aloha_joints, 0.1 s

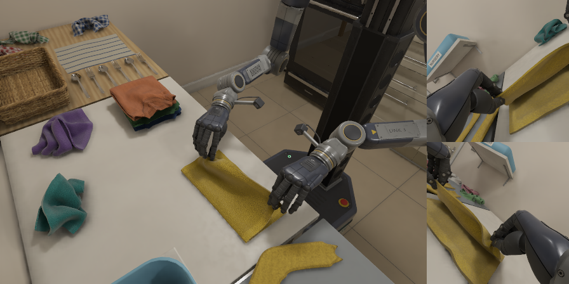R joints 17 12 -36 86 44 -27 -38, 571 2 840, 50 35 -79, 65 45 61, 0, tips 13 43 124, 22 50 125, 1 51 126, -12 47 122, -27 49 109. L joints 91 33 -119 105 -39 -37 69, 529 217 843, 61 7 -79, -79 0 -61, 0, tips 17 -42 124, 22 -52 126, 6 -52 126, -13 -47 121, -28 -49 109. Torso joints 558. Base. Camera 853 434 1415, -39 -58 -71, -83 56 0
[1.593, 0.568, -2.079, 1.835, -0.682, -0.640, 1.203, 0.00, 0.017, -0.042, 0.124, 0.022, -0.052, 0.126, 0.006, -0.052, 0.126, -0.013, -0.047, 0.121, -0.028, -0.049, 0.109, 0.292, 0.213, -0.621, 1.509, 0.763, -0.466, -0.659, 0.00, 0.013, 0.043, 0.124, 0.022, 0.050, 0.125, 0.001, 0.051, 0.126, -0.012, 0.047, 0.122, -0.027, 0.049, 0.109, 0.558, 0.000, 0.000, 0.000]

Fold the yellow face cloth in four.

[1.608, 0.566, -2.093, 1.835, -0.695, -0.636, 1.211, 0.00, 0.022, -0.085, 0.097, 0.018, -0.023, 0.111, 0.005, -0.039, 0.119, -0.013, -0.047, 0.121, -0.028, -0.049, 0.109, 0.288, 0.217, -0.620, 1.511, 0.742, -0.487, -0.644, 0.00, 0.022, 0.086, 0.097, 0.017, 0.024, 0.111, 0.005, 0.038, 0.118, -0.012, 0.047, 0.122, -0.027, 0.049, 0.109, 0.558, 0.000, 0.000, 0.000]
